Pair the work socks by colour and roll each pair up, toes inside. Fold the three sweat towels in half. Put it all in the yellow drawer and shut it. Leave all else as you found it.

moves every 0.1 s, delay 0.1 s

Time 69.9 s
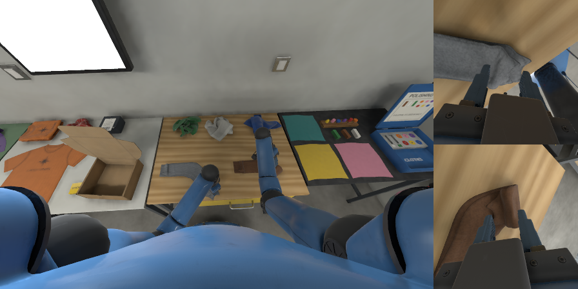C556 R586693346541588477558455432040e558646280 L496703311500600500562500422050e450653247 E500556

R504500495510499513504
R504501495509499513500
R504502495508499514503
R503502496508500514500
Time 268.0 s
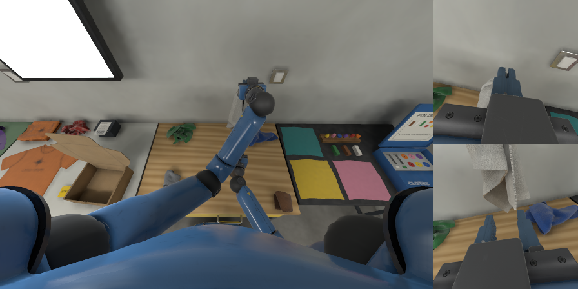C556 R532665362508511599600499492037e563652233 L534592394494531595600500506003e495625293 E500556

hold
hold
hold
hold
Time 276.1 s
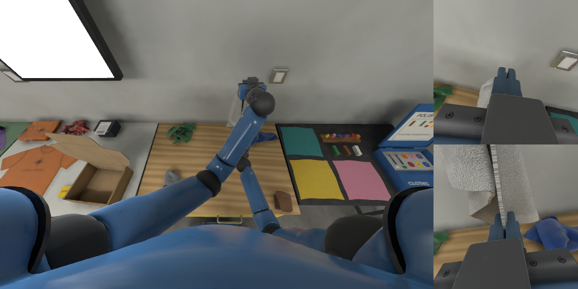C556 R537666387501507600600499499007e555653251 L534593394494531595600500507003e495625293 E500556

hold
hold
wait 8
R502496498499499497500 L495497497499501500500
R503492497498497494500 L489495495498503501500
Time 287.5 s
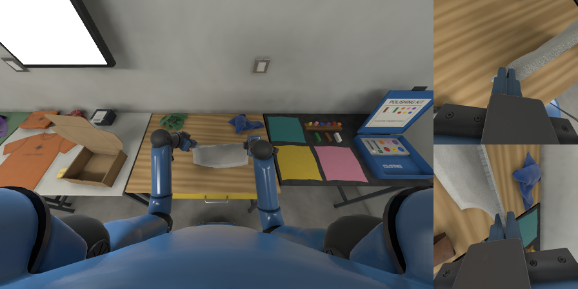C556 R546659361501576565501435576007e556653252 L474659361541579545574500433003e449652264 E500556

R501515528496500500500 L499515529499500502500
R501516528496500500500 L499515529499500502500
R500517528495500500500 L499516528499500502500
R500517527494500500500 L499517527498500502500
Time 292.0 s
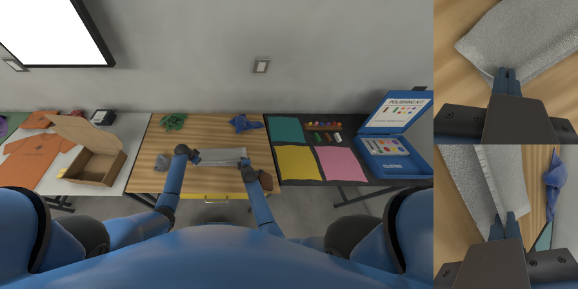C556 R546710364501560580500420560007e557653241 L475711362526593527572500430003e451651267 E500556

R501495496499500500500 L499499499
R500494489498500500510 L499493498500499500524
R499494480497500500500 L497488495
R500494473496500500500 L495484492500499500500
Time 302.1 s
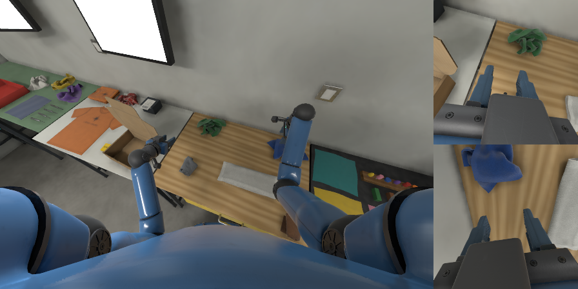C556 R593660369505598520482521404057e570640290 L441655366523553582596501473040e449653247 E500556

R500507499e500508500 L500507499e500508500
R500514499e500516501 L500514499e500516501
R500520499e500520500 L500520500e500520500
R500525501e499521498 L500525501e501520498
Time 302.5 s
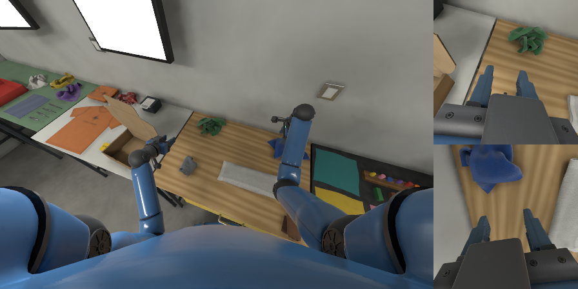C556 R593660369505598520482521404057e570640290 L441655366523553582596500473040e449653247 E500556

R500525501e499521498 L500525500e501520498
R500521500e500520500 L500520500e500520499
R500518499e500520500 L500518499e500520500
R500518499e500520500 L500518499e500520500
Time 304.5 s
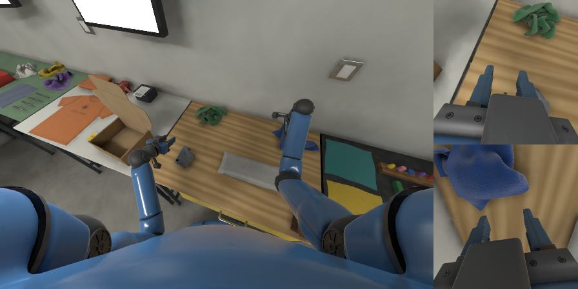C556 R597662377504599515476515404057e573635298 L441655366523553582596500473040e449653247 E500556

R511513528493508502500
R510514523493508502500
R508515519494507502500
R506517515497504501500
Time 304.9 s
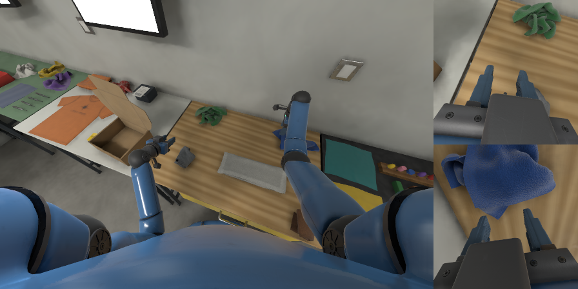C556 R602668389502600503464503407057e577620312 L441655366522553582596501473040e449653246 E500556

R504517512
R502515507
R501510503
R500505501
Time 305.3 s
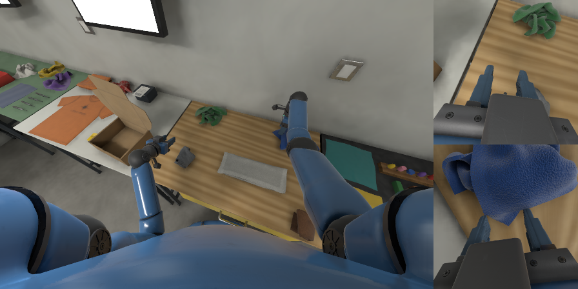C556 R604675395501600500461500408057e580610319 L441655366522553582596501473040e449653246 E500556

R500501501
hold
hold
R500505500
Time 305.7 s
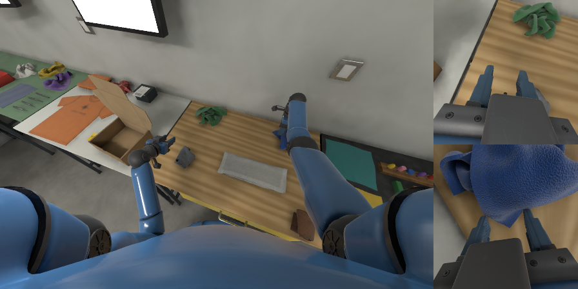C556 R604677395501600500461500408057e580610319 L441655366523553582596500473040e449653247 E500556

R500510500
R501512501
R501511501
R500512500
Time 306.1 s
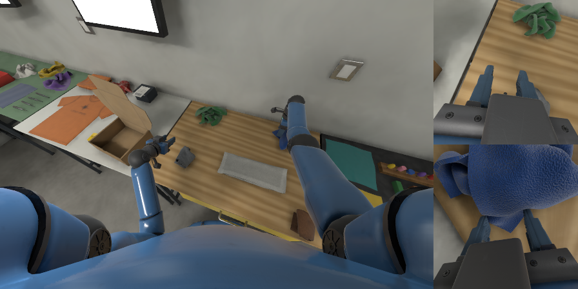C556 R604681395501600500461500408057e580608320 L441655366522553582596500473040e449653247 E500556

R500511500
R500506500
hold
hold
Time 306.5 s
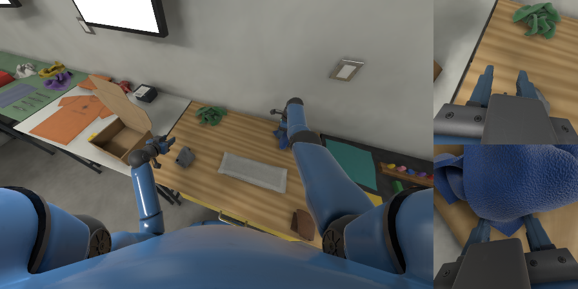C556 R604684396501600500461501408057e581605322 L441655366523553582596500473040e449653247 E500556

R500504500499501500492
hold
R500503499500500501500
hold
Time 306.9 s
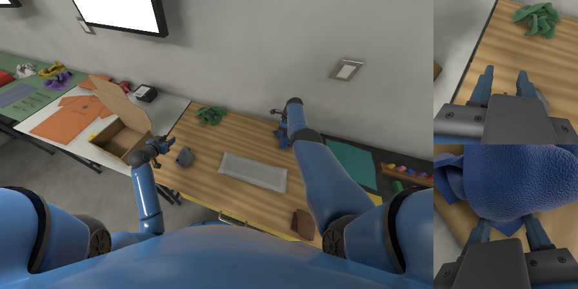C556 R604684396502600500460501408056e581603323 L441655366523553582596500473040e449653247 E500556

hold
hold
R499503498499500500493
hold
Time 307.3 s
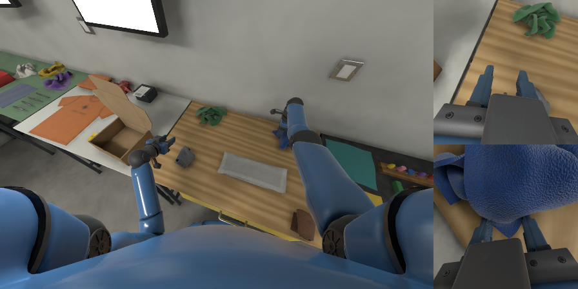C556 R604684396501600501460501408043e581605322 L441655366523553582596500473040e449653247 E500556

hold
R499503498499500501492
hold
hold
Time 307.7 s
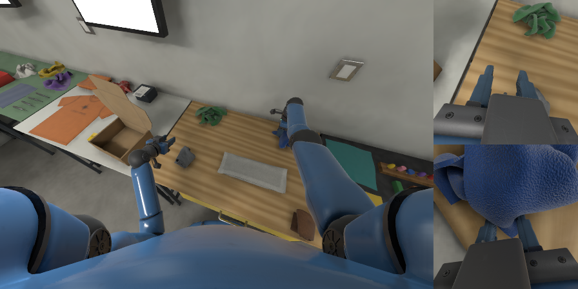C556 R604684396501600501460501408035e581604322 L441655366523553582596500473040e449653247 E500556

hold
R498503497499500501492
hold
R499503498
hold
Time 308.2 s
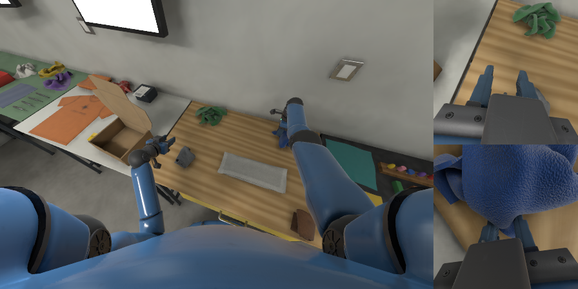C556 R604684396501600500460501408028e581604322 L441655366523553582596500473040e449653247 E500556

R499503499499500500492
hold
hold
hold
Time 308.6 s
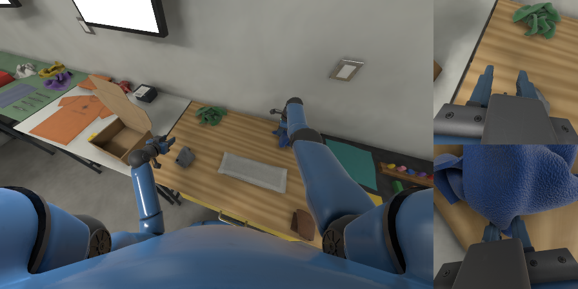C556 R604684396502600500460501408021e581603323 L441655366523553582596500473040e449653247 E500556

R499503498500500501490
R499503498500500501490
R499503498
hold
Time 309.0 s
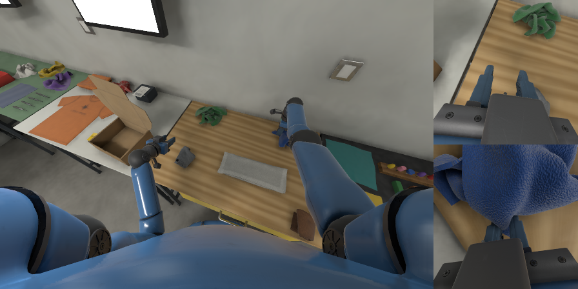C556 R604684396501600501460501408016e581604322 L441655366523553582596500473040e449653247 E500556

R499503498499500500492
hold
hold
hold
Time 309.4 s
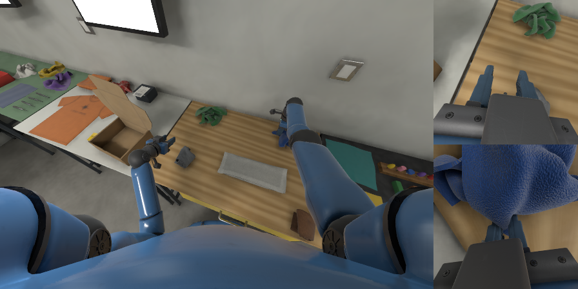C556 R604684396502600500461501408014e580604322 L441655366523553582596500473040e449653247 E500556

R499503499500500501493
hold
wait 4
R499501498 L500498500
R499496498e500493500 L500493501e500493500
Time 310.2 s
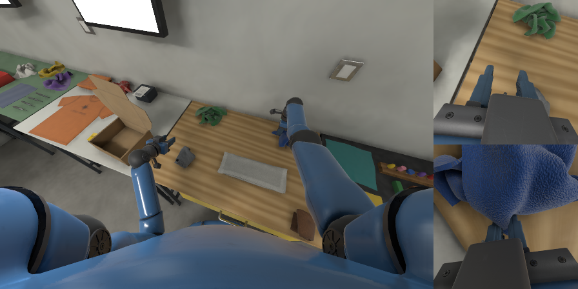C556 R604684396501600501461501408013e581604322 L441655366523553582596500473040e449653247 E500556

R499489499e500481502 L500486501e500485500
R499480499e500478501 L500480500e500480500
R500474499e499482498 L500475499e500479501
R500471499e499483498 L500472499e499479502
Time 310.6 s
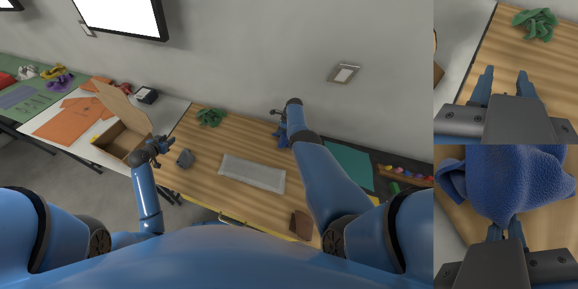C556 R603685396501600500460500408012e580605322 L441655366523553581596500473040e448653247 E500556

R500476499e500481499 L500476499e500479501
R500479500e500480500 L500478500e500480500
R500480500e500479501 L500480500e500480500
R500480500e500479501 L500480500e500480500
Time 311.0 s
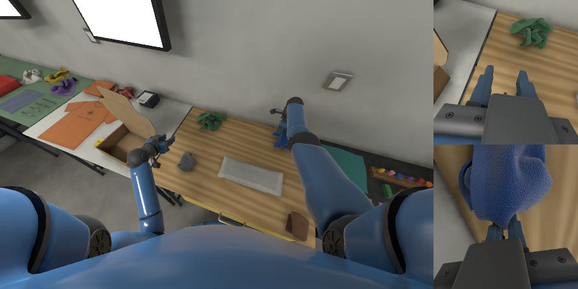C556 R604683396501600500460501408012e580606321 L441653366523553582596500473040e448653247 E500556

R500480500e500479501 L500481500e500480500
R499480499e500479501 L500481500e500480500
R499481499e500478501 L500481500e500479499
R500485499e501473503 L500485499e501479497
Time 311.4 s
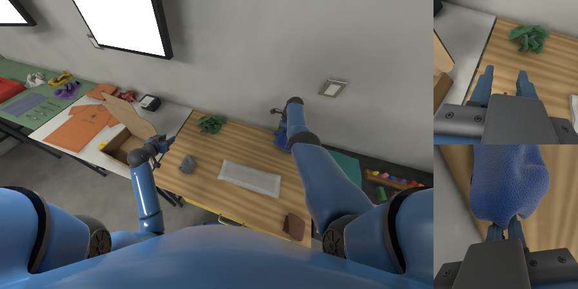C556 R604683396501600500460500408012e580606321 L441653366522553582596500473040e448653247 E500556

R500491500e501481503 L500491499e501487498
hold
L500500500
hold
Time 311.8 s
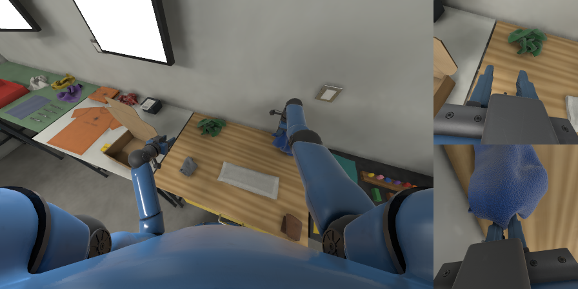C556 R603685396501600500460500408012e580604322 L441655366523553582596500473040e449653247 E500556

hold
hold
hold
hold
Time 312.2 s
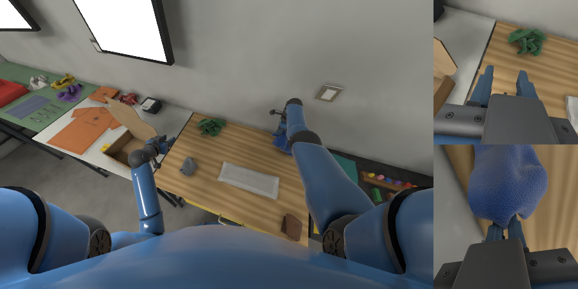C556 R603685396501600500460500408012e580605322 L441655366522553582596500473040e449653246 E500556

hold
hold
hold
hold
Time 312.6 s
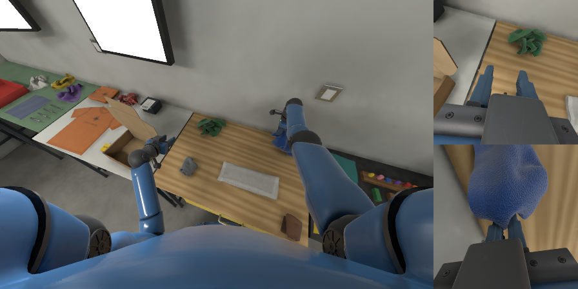C556 R603685396501600500460501408012e580605322 L441655366522553582596501473040e449653246 E500556

hold
hold
hold
hold
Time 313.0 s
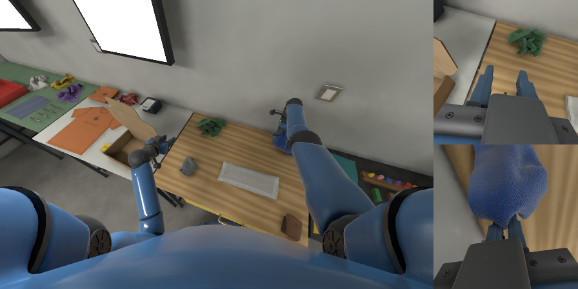C556 R603685396501600500460501408012e580605322 L441655366522553582596500473040e449653247 E500556

hold
hold
R499494500500497499500 L502499500501500500500
R498487500499492499500 L504499499
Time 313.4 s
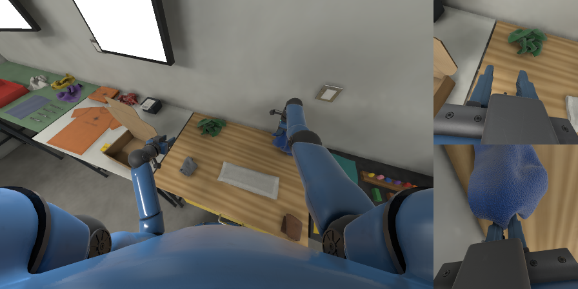C556 R603685396501600500460501408012e580605322 L441655366522553582596500473040e449653246 E500556

R497481499499488498500 L506498498502499499500
R495475500500485497500 L507497499504499499500
R494473499499483497500 L507497499504499499500
R493473499499483497500 L507497498504499499500
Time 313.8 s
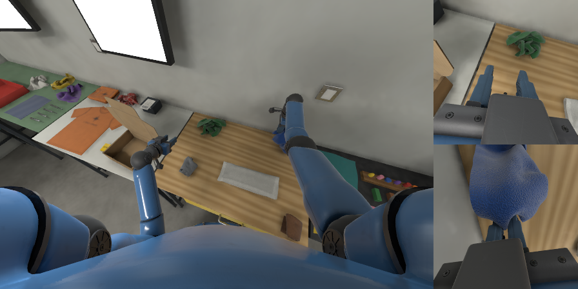C556 R602675396504600501480501402012e577611319 L444654365522550584597501474040e449653243 E500556

R493474499499483498500 L508497499504499499500
R492474499499483498500 L508497499503499500500
R492474500500484497500 L507498499503499500500
R492475500500484497500 L507498499504499499500
